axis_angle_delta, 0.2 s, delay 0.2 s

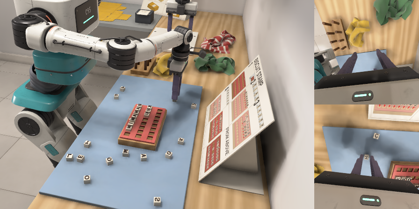R 514 -2 44, -1 0 -100, -11 -99 0, 27. L 482 227 204, 0 0 -100, 100 -2 0, 77. Base. Camera 602 -1035 664, -13 83 -55, 98 19 5

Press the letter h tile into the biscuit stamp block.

right position: 0.0 0.1 -1.2; rotation: 0.48 -0.75 0.46 0.2
left position: 0.0 0.0 0.0; rotation: 0.79 -0.45 -0.42 0.1
base: 0.0 0.0 0.0
